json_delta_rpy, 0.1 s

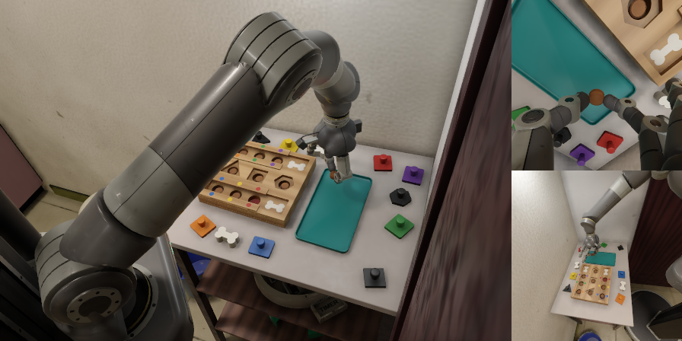R 610 274 87, 0 0 -100, 9 100 0, 18, tips 0 -22 175, 30 102 173, 0 19 176, -30 102 173. Base. Camera 234 -392 914, 16 67 -72, 93 -36 -12

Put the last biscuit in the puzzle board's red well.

{"arm": {"position": {"x": -22.0, "y": 5.1, "z": 0.5}, "rotation": {"roll": 0.5, "pitch": 0.0, "yaw": 3.9}, "grip": 0.03}}
